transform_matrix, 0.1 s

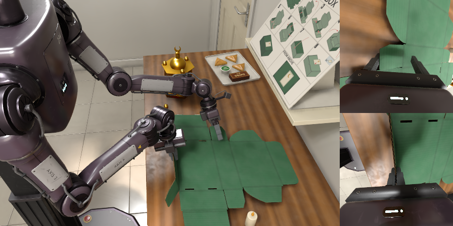R 424 27 948, 17 0 -99, 99 -1 17, 3. L 622 177 899, 26 -41 -88, 0 -91 42, 85. Base. Camera 382 -661 1796, 4 74 -67, 100 -8 -4
right matrix: 0.012 0.985 0.170 0.424 1.000 -0.011 -0.003 0.027 -0.001 0.170 -0.985 0.948; gripper: 0.003
left matrix: 0.967 -0.002 0.256 0.622 0.107 -0.906 -0.410 0.177 0.233 0.424 -0.875 0.899; gripper: 0.085
base: 0.000 0.000 0.000

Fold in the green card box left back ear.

right matrix: 0.008 0.985 0.172 0.423 1.000 -0.008 0.001 0.028 0.002 0.172 -0.985 0.925; gripper: 0.000
left matrix: 0.967 -0.002 0.255 0.623 0.107 -0.905 -0.412 0.173 0.232 0.426 -0.875 0.899
